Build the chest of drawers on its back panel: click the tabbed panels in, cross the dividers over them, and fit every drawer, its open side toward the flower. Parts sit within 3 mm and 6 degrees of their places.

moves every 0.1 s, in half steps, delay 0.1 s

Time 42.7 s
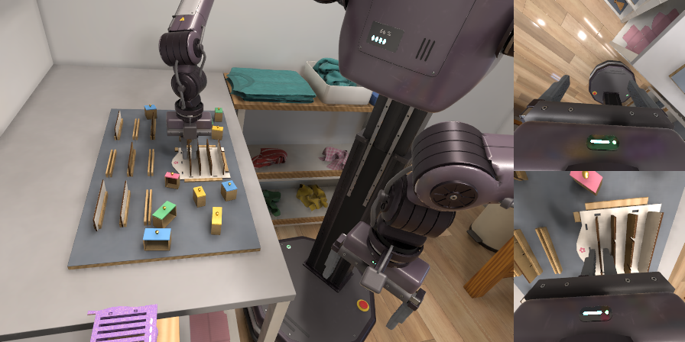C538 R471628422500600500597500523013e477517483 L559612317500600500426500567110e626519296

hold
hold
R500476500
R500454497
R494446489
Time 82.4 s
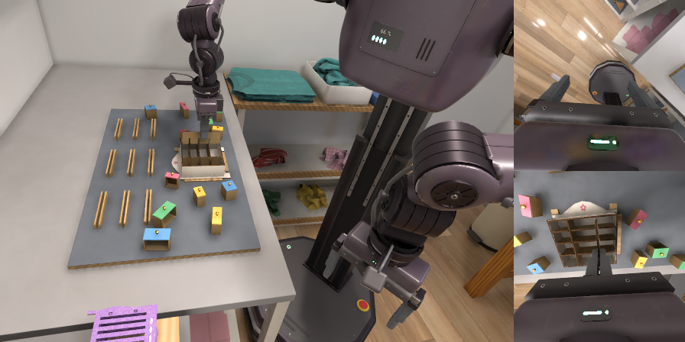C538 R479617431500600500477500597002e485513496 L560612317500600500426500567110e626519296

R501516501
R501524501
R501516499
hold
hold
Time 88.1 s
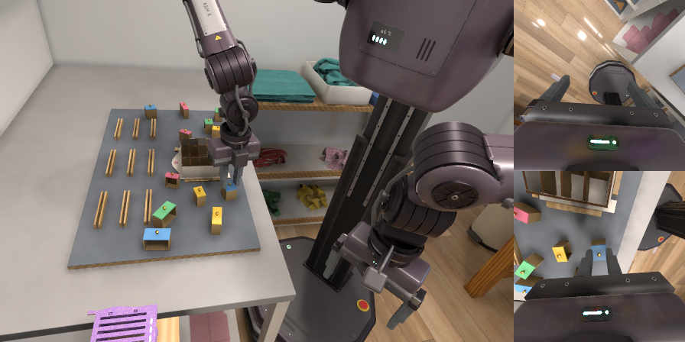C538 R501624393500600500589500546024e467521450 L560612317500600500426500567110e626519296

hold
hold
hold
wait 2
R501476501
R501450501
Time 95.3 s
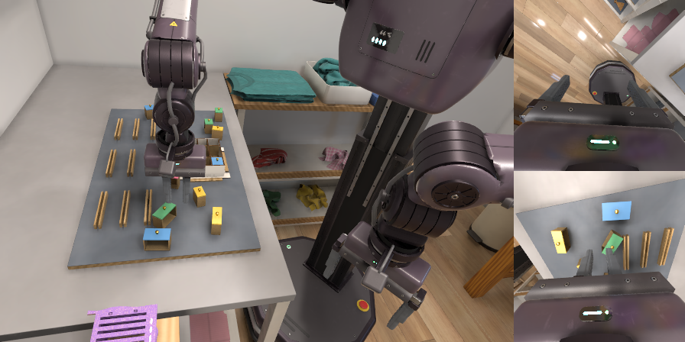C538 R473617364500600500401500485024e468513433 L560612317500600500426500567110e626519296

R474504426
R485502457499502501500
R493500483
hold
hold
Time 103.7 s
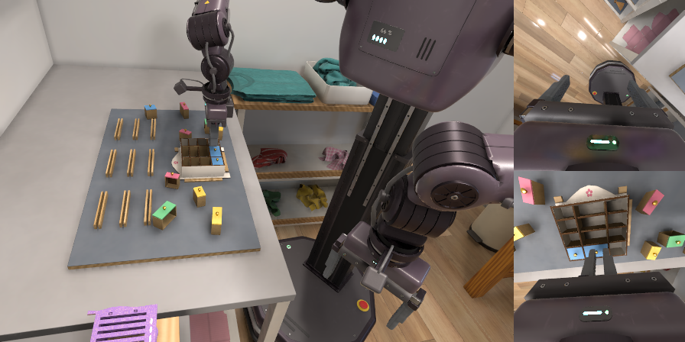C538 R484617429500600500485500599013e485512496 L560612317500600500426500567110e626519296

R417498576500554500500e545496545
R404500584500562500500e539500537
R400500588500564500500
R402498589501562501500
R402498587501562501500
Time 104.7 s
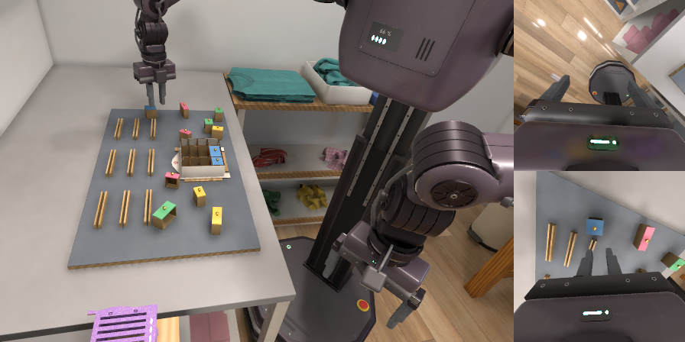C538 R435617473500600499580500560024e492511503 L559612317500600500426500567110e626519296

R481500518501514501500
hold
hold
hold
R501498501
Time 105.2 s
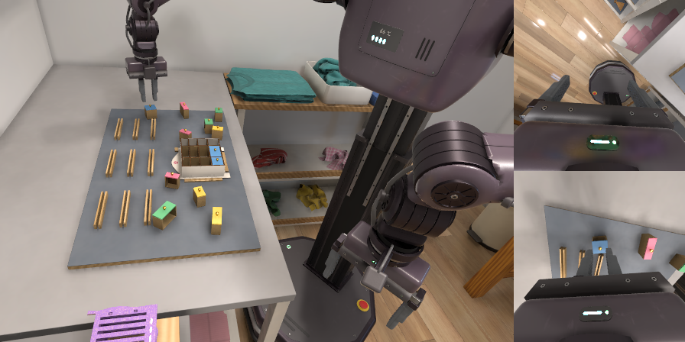C538 R429618478500600500587500549024e490511501 L560612317500600500426500567110e626519296

hold
hold
hold
R504508501
R503520503
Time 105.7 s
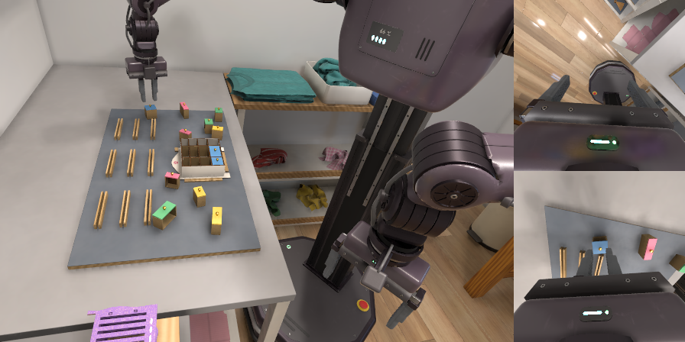C538 R429619478500600500587500549024e489512501 L560612317500600500426500567110e626519296

R503524503
R504522501500500500476
R503512500
hold
R503498500
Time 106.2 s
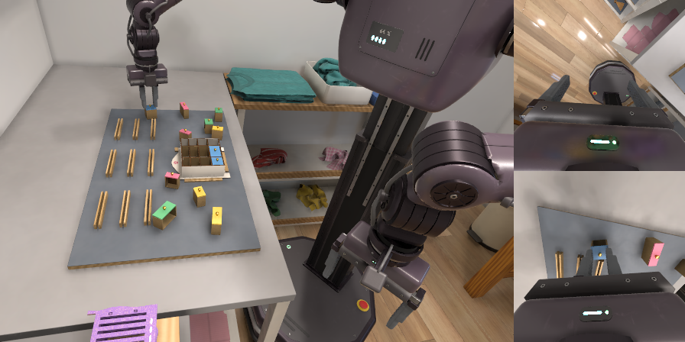C538 R429624478500600500587500549024e488512499 L559612317500600500426500567110e626519296

hold
hold
hold
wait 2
R504476501
R504450501
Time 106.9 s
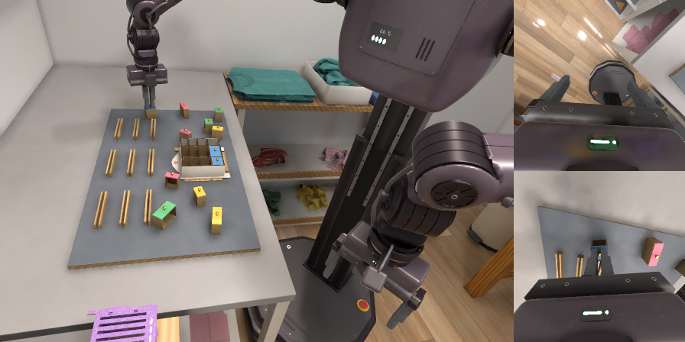C538 R429623478500600500587500549006e488512500 L560612317500600500426500567110e626519296

R503428500e521502519
R504422498e522506517
R514446491500492500500
R529478480500482500500
R553496464500468500500
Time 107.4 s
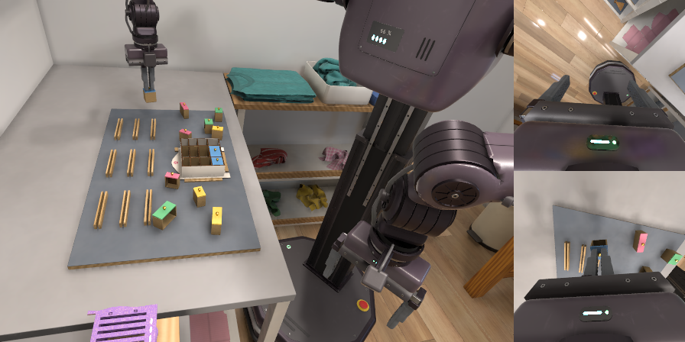C538 R431607477499600500585500553006e495512505 L560612317500600500426500567110e626519296

R576498447500452500500
R597498433500438500500
R607498424499432499500e521500513
R612498422499428499500e512502508
R610498421499428499500
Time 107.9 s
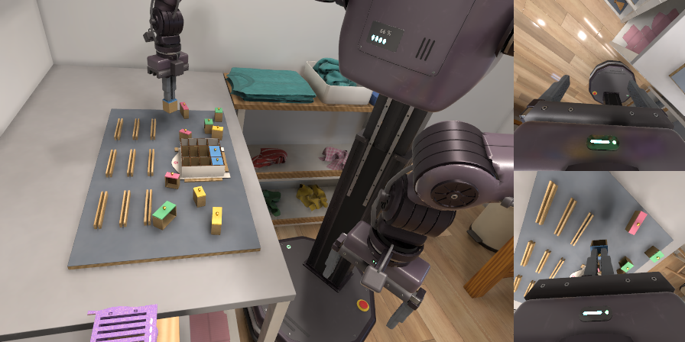C538 R451607462499600500552500585006e501511510 L560612317500600500426500567110e626519296

R609500423500430500500
R605502427500432500500e476500484
R588504439500442497500e469506478
R568508453500456497500
R544512472500474500500
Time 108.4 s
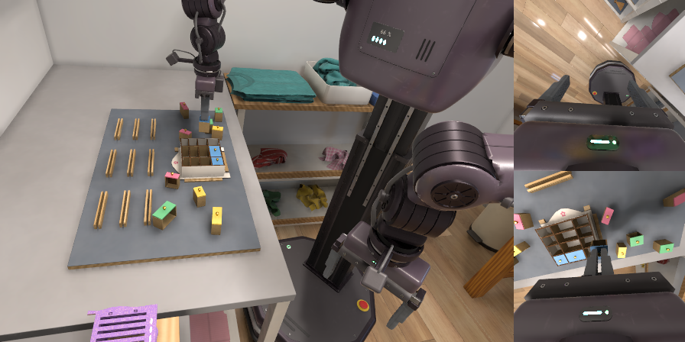C538 R480608442500600500489500599006e498511507 L560612317500600500426500567110e626519296

R522514487500488500500
R508510497
R503504500
hold
hold
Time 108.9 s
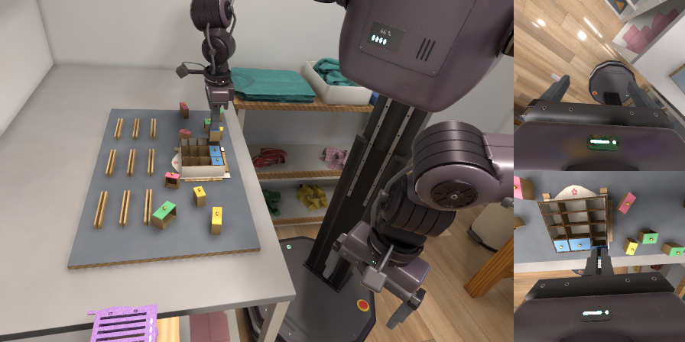C538 R485611437500600500476500597006e493511504 L560612317500600500426500567110e626519296

hold
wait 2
R500500500497500500500
R500502500
R501504501497498500500
R501504501496498502500
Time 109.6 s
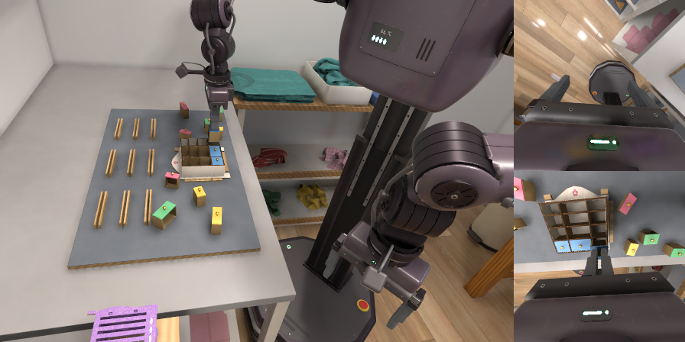C538 R485612437500600499476501597006e494511505 L560612317500600500426500567110e626519296

R501502501
R504504501
R503516500
R503528500
R501520501
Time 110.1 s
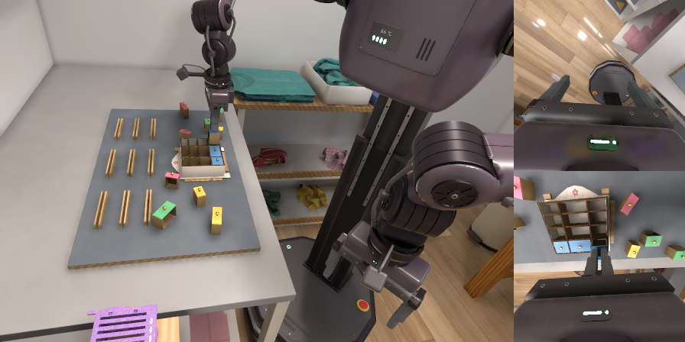C538 R485615437500600497476503597006e493511504 L560612317500600500426500567110e626519296

hold
hold
hold
R503514500
R501530499
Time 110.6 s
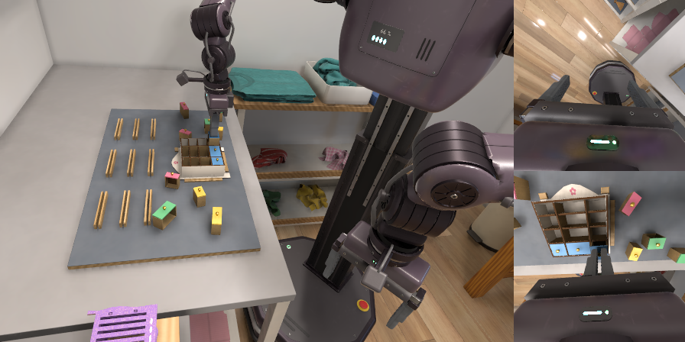C538 R485617438500600497476503597006e493511504 L560612317500600500426500567110e626519296

R501532499
R503526500500500500510
R503512500500500500507
hold
hold
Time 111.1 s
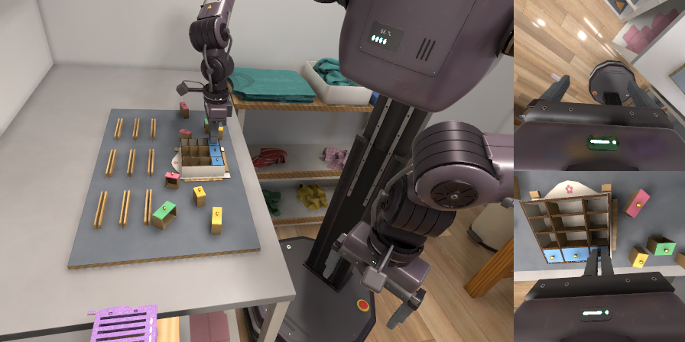C538 R485623437500600497476502597006e490512501 L560612317500600500426500567110e626519296

hold
hold
hold
hold
R503486503
R502472504
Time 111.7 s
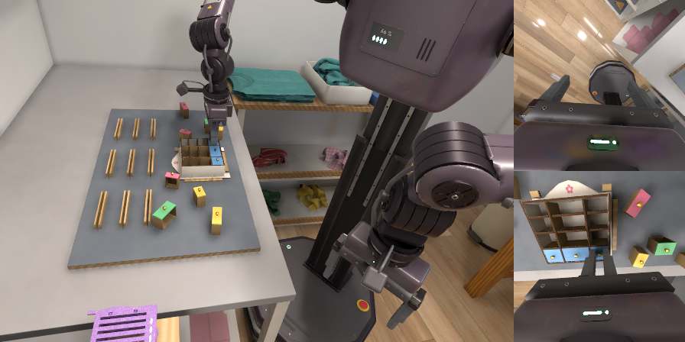C538 R485623437500600497476502597013e489512501 L560612317500600500426500567110e626519296

R500466516
R496468531500500500511e539494535
R488480562e559492545
R481496588503502500500e568486544
R479504599e569488540
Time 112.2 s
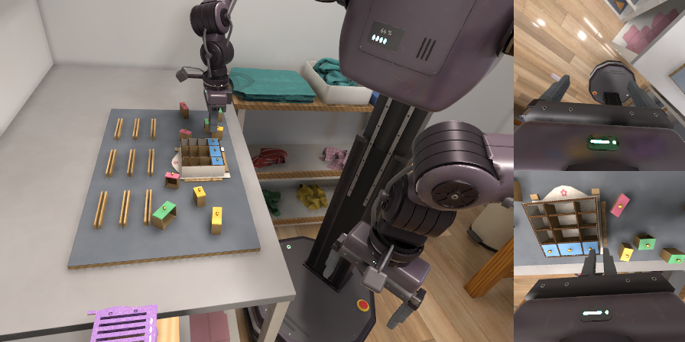C538 R483616448500600498476502597013e504509512 L560612317500600500426500567110e626519296

R479504593503502500500
R483504570
R491504543
R497500519
hold
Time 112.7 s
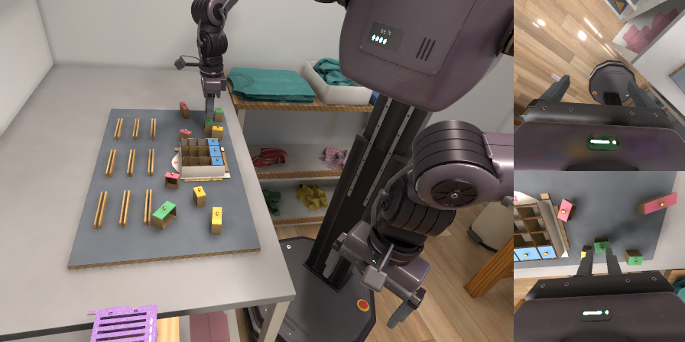C538 R478618467501600499477501597024e514506516 L560612317500600500426500567110e626519296

R503498500
hold
hold
hold
R504510501
R504522501501502501500
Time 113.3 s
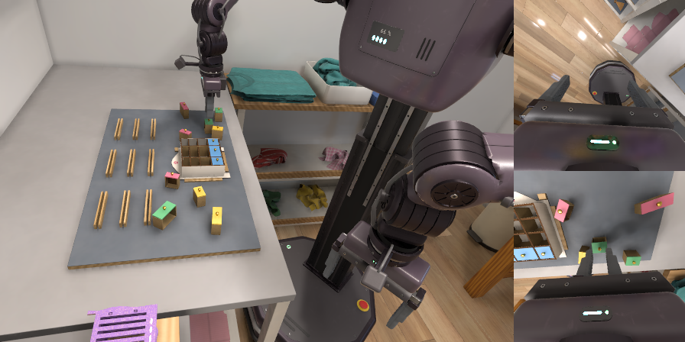C538 R478619467500600499477501597024e514506516 L560612317500600500426500567110e626519296

R503524503
R501522501500500500476
R503514500
R503504500
R503500500
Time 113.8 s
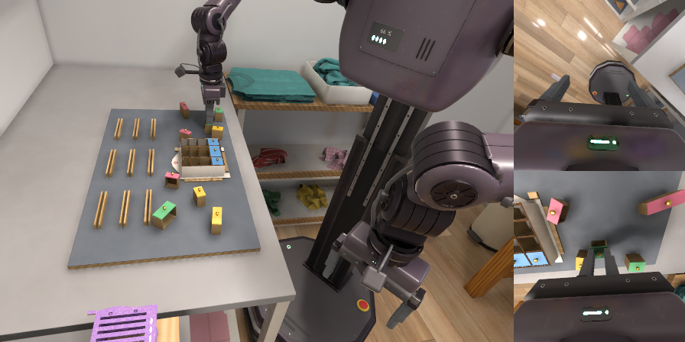C538 R478624467500600500478500597007e510507515 L559612317500600500426500567110e626519296

hold
hold
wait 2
R503476500e519504509
R503450500e533498514
R503430500
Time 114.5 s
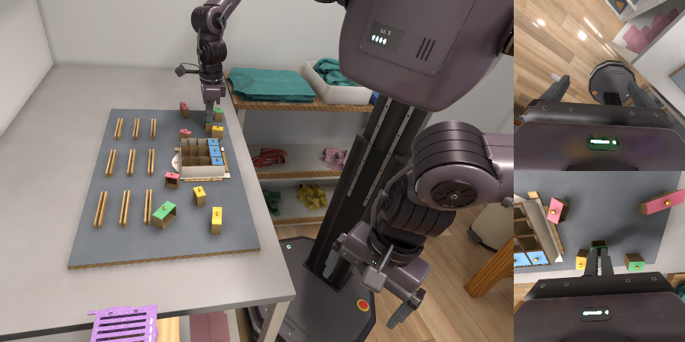C538 R478620467500600500478500597006e514506517 L559612317500600500426500567110e626519296

R504424498
R505448486
R504480469
R505494437
R509498409
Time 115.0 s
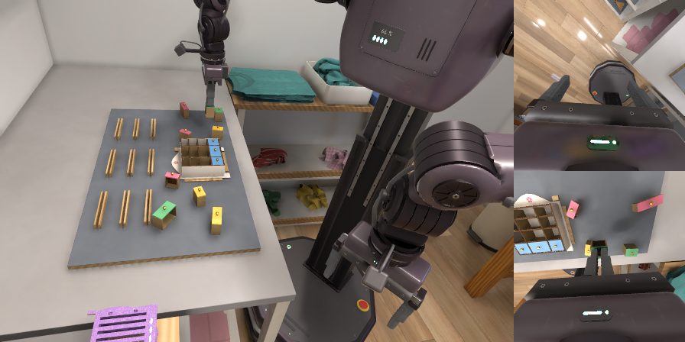C538 R479608462500600500478500598006e513506516 L560612317500600500426500567110e626519296

R513500386
R515500374
R516498370
R515498374
R512504396499498501500
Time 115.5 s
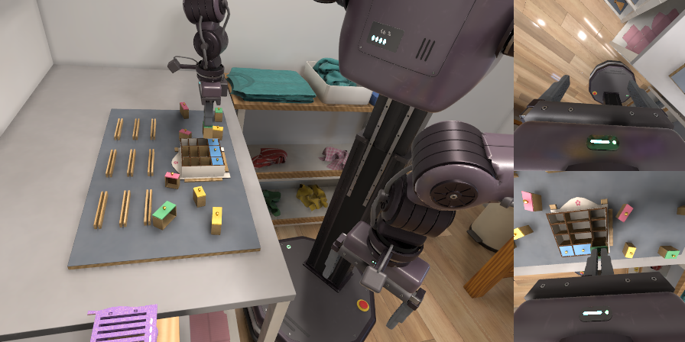C538 R481608432500600500478500597006e488511500 L559612317500600500426500567110e626519296

R511510421e444510416
R507512456
R504512480
R504510496
R503504500500500500500
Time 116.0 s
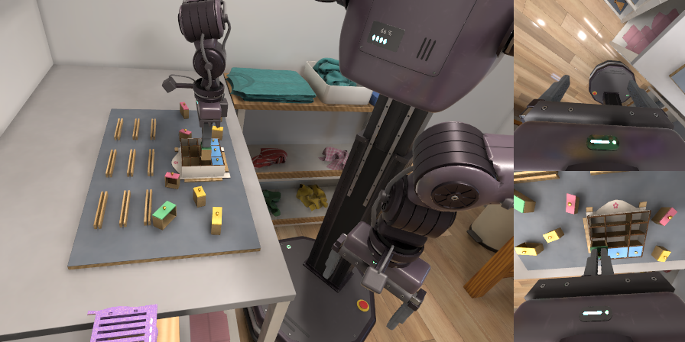C538 R483611413500600500477500597006e475514481 L560612317500600500426500567110e626519296

R501500501
hold
hold
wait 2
R501504501
R501510501
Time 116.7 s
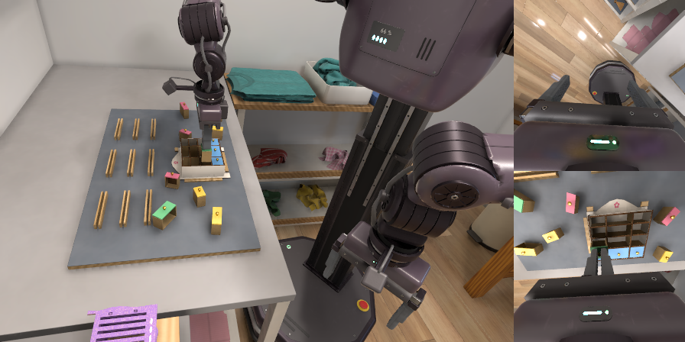C538 R483611413500600500477500597006e475514481 L560612317500600500426500567110e626519296

R501520501500502500500
R501528501
R503520503
hold
R503498500
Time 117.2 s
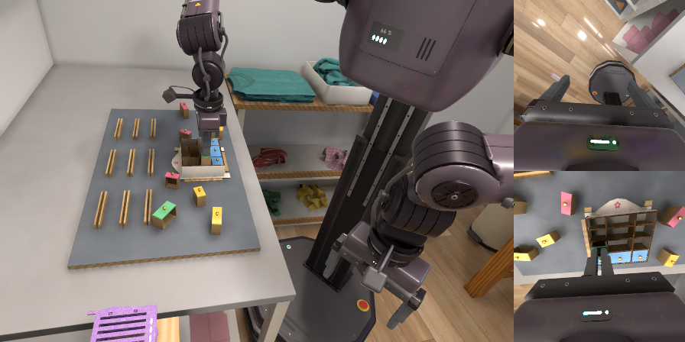C538 R483617413500600500478500597006e474516480 L560612317500600500426500567110e626519296

hold
R503500500
R503514500
R503528500
R501532501
R501528501500500500510
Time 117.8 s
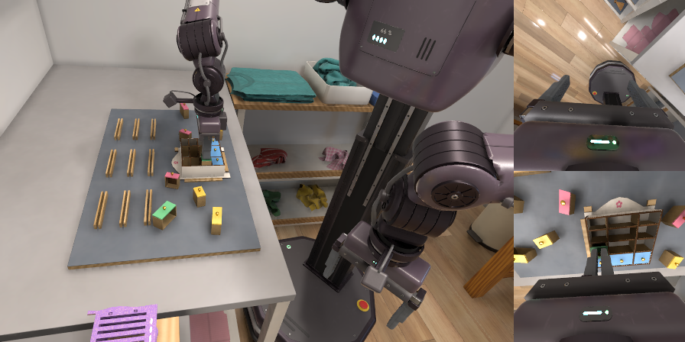C538 R483620413500600500478500597006e474517478 L560612317500600500426500567110e626519296

R503512500500500500507
hold
hold
hold
hold
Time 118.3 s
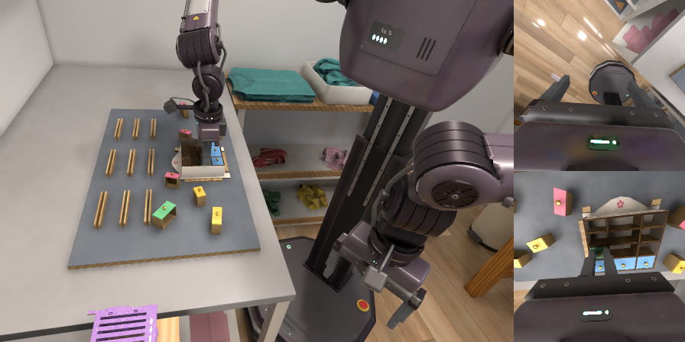C538 R483623413500600500478500597015e473518477 L560612317500600500426500567110e626519296

hold
hold
hold
R501486501
R501472499
R498466487500504500500
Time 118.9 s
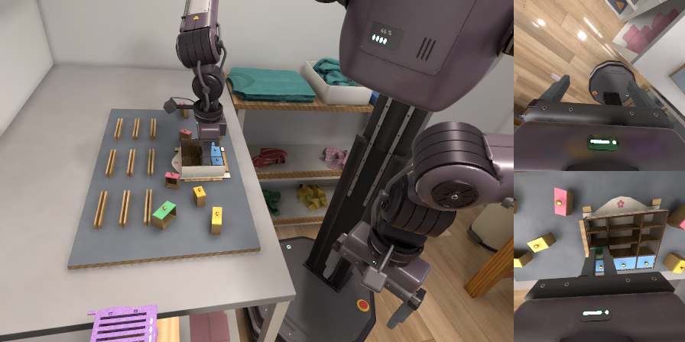C538 R483621413500600500478500597013e474517478 L560612317500600500426500567110e626519296

R492466469500512500511
R482480442500524500500
R474494415500534500500e472508414
R465498392500542500500e472506390
R460500379501546501500
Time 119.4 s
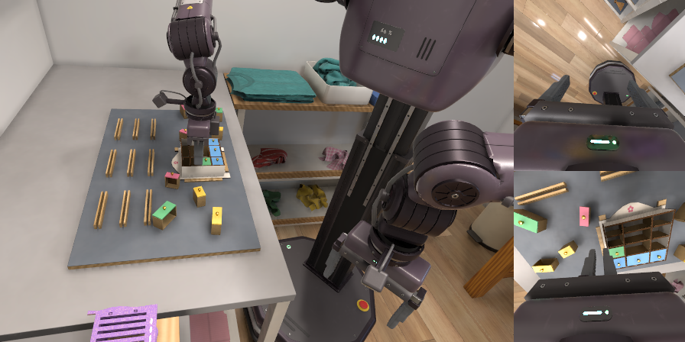C538 R478616397500600500499500600015e468518461 L560612317500600500426500567110e626519296

R463502382500546503500
R469504393499542501500
R477502418500534500500
R484502446499522501500
R491502474499512501500
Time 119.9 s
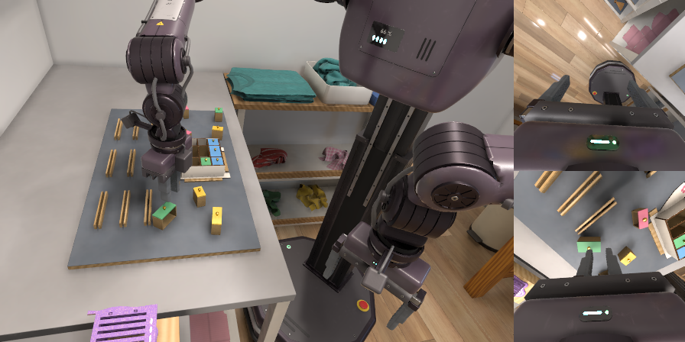C538 R469617370500600501535499594024e468521438 L560612317500600500426500567110e626519296

hold
R499498501
hold
R501498501
hold
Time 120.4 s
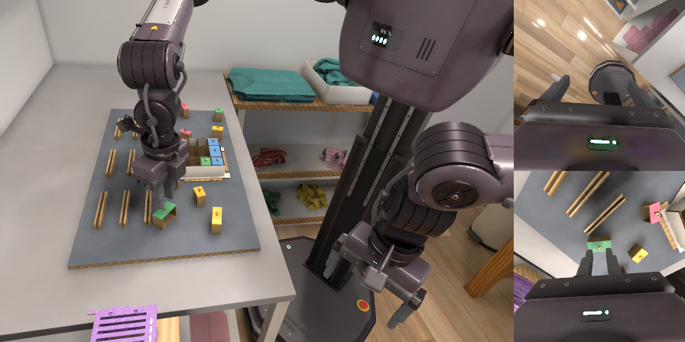C538 R468618366500600500540500592024e468522435 L560612317500600500426500567110e626519296

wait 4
R502500504
hold
hold
hold
R500508503
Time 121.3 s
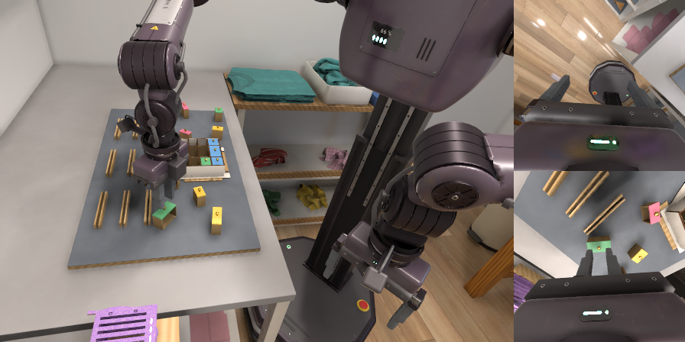C538 R468618367500600500540500592024e468522435 L560612317500600500426500567110e626519296

R499520504
R499526504
R500522503500502500476
R501512501
R503504500
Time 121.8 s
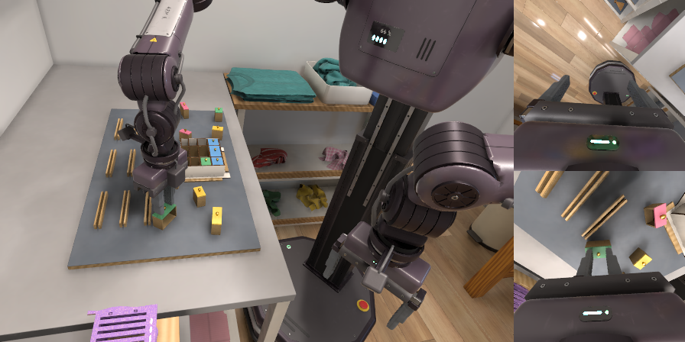C538 R467624367500600501541499591018e469524434 L560612317500600500426500567110e626519296

hold
hold
hold
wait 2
R501476501
R501450501
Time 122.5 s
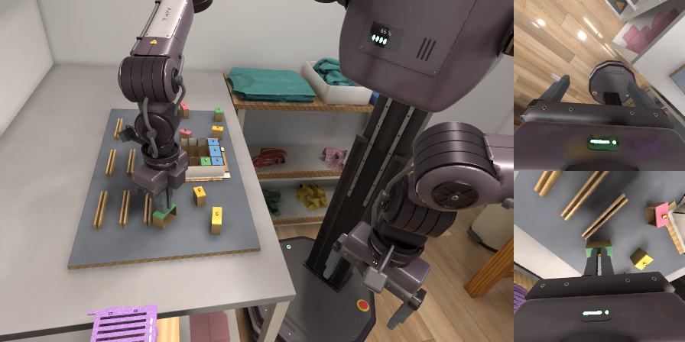C538 R467623367500600501540499591006e469524434 L560612317500600500426500567110e626519296

R503430503e493462507
R502424504e493448505
R503446511500510500500e496464507
R507478519500524500500e498486514
R509496538500546500500e496486523
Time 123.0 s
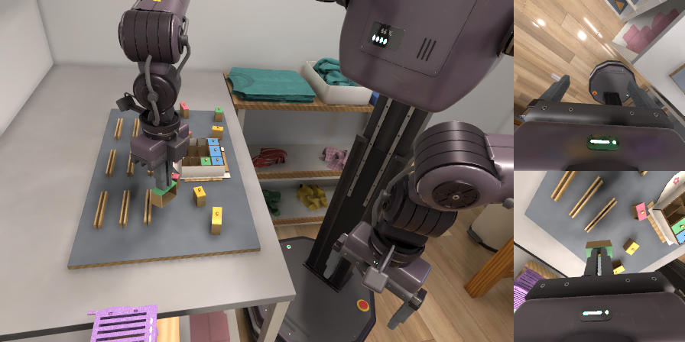C538 R468607369500600500546500589006e467515438 L560612317500600500426500567110e626519296

R512500556500566500500e495492541
R517498568500582500500e499506561
R520496577500594500500e503510569
R521500582500598500500e506504575
R519502581500600500500
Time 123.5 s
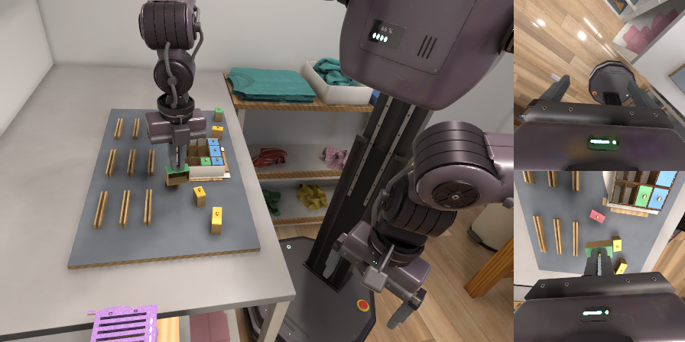C538 R472607386500600500594500535006e467514453 L560612317500600500426500567110e626518296

R519498578500600500500
R520498580500600500500
R520498580500598500500
R520500580500598500500
R520500577499596499500
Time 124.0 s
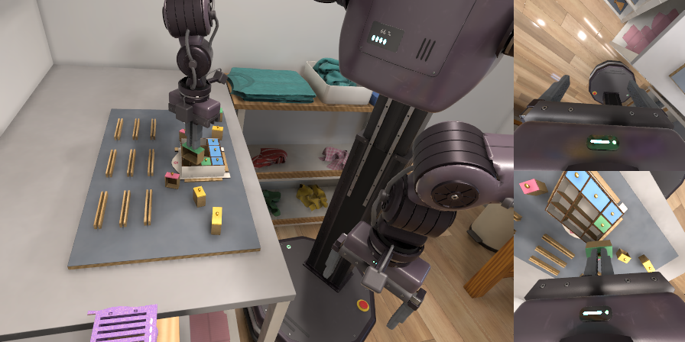C538 R477607410499600500577501436006e474515479 L560612317500600500426500567110e626519296

R519502573499592499500
R515506559501574499500
R511510542501554499500
R508514524500532500500
R505514510500514500500
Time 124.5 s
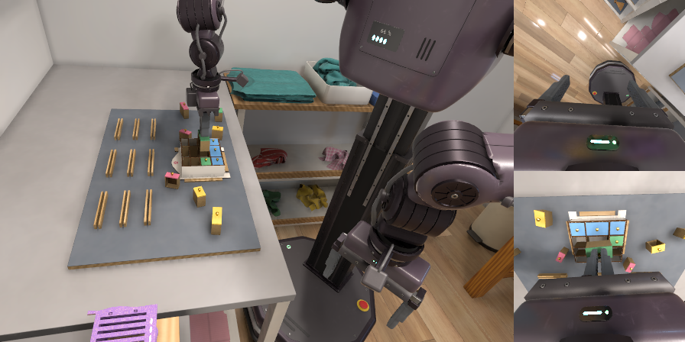C538 R480610424500600500525500403006e482513492 L560612317500600500426500567110e626519296

hold
R501502501
hold
hold
hold
R503498500
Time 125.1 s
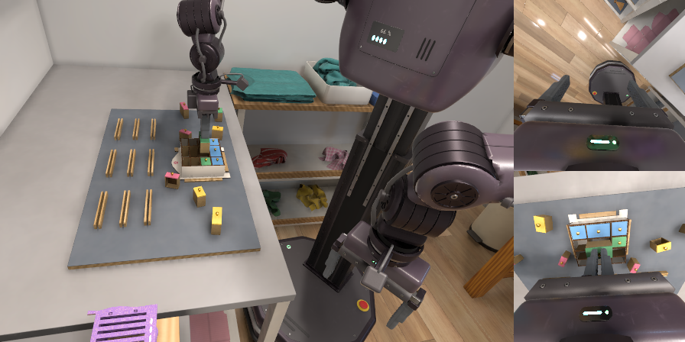C538 R480611425501600500523500403006e482513492 L560612317500600500426500567110e626519296

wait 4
R503498500
hold
hold
R503500500499500501500
R503502500497500500500
R503504500
R503504500497502500500
R503502500
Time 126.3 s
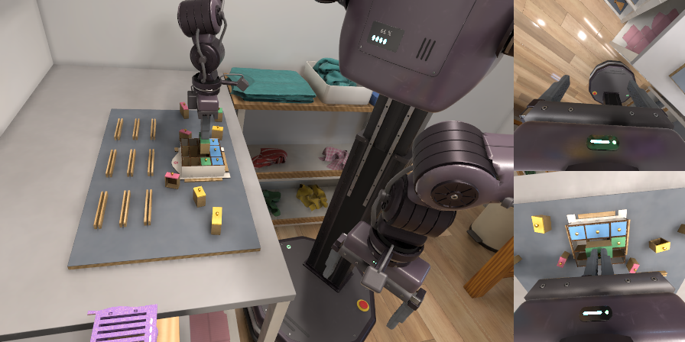C538 R481612424501600499523499403006e483513493 L560612317500600500426500567110e626519296

R501504501
R501516501
R503526500
R503518500
hold
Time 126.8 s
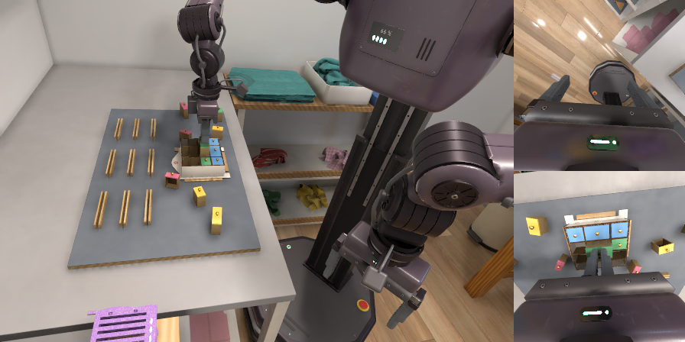C538 R481616424500600498523498403006e482514492 L560612317500600500426500567110e626519296

hold
hold
R501514501
R501530501
R501534499
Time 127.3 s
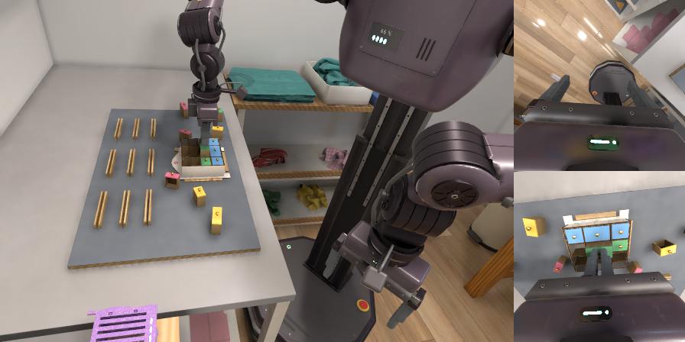C538 R481619424501600498522498403006e481514491 L560612317500600500426500567110e626519296

R501528501500500500510
R501514501500500500507
R503502503
hold
hold
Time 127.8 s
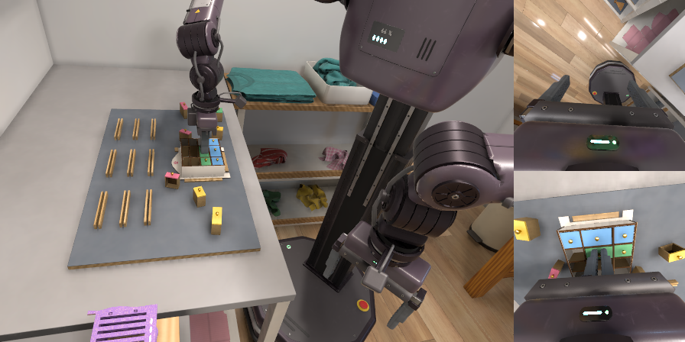C538 R481623424500600498523498403009e480515489 L560612317500600500426500567110e626519296

hold
R503502500
hold
hold
R501488501
R503472503
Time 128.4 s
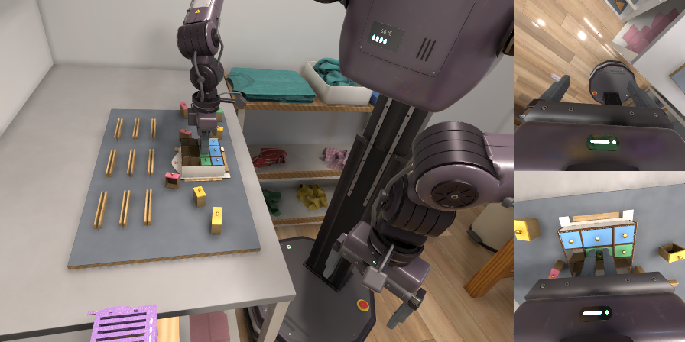C538 R481623424500600498523498403013e480515489 L560612317500600500426500567110e626519296

R504464514
R505466534500500500511
R505480563
R507494592500502500500e562472569
R507498616500504500500e585468576
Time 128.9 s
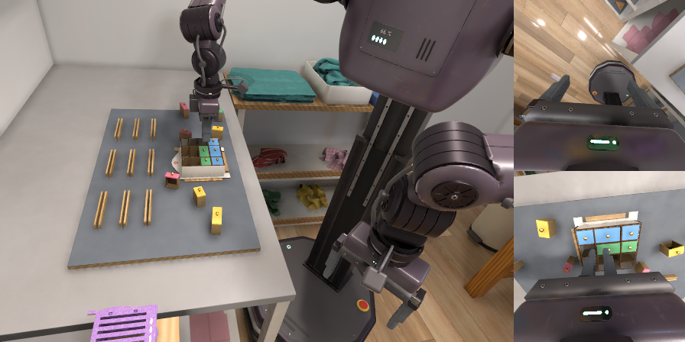C538 R481616432500600498522498403013e487511498 L560612317500600500426500567110e626519296

R509498628501504501500
R509500634501504501500
R508502633
R507502624503502500500
R508504611503504500500
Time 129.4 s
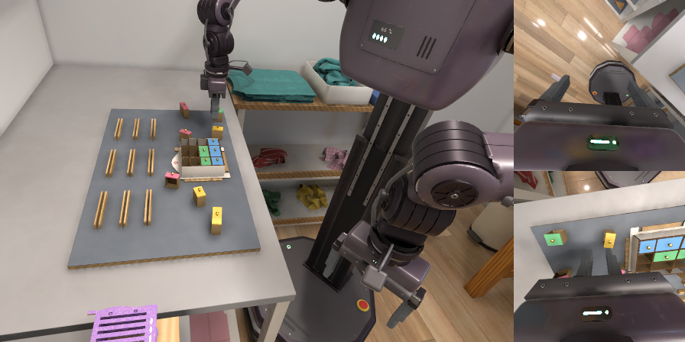C538 R483617471500600499519499402024e518497517 L560612317500600500426500567110e626518296

R505504585e547482510
R505504558
R505502528
R503500508
R501498501
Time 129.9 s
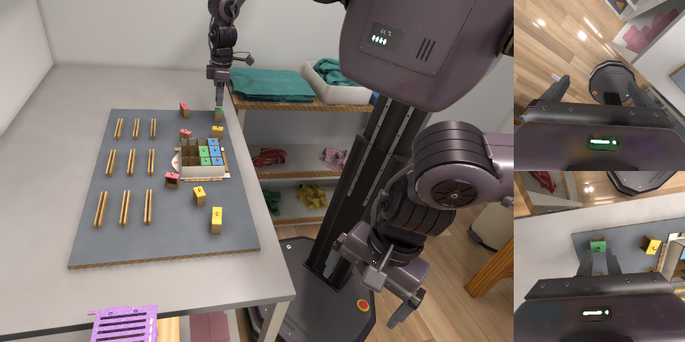C538 R484618488500600500517500402024e525494518 L560612317500600500426500567110e626519296

hold
hold
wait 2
R504510501500502500500
R504522501
R503524500
